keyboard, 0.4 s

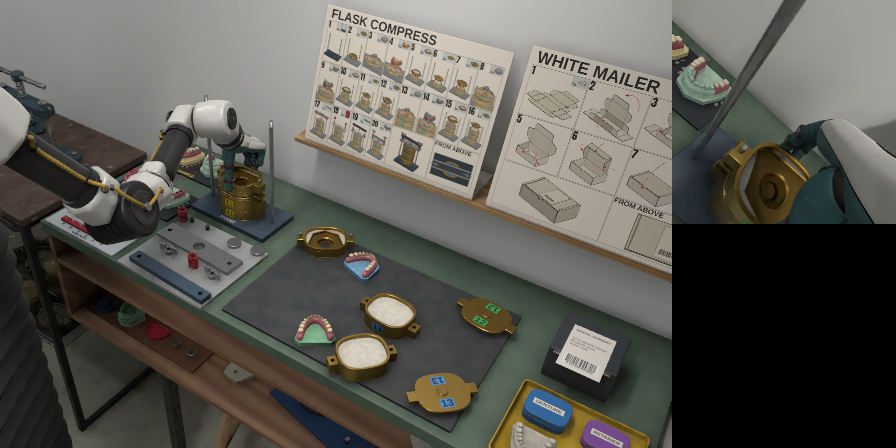R -180 825 1290, 0 100 0, 43 0 90, 78, tips 15 -1 125, 24 93 126, 6 91 125, -10 42 56, -22 41 51. Base. Camera 934, 3 59 80, 100 -5 0

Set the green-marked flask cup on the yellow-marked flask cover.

> f5 x14
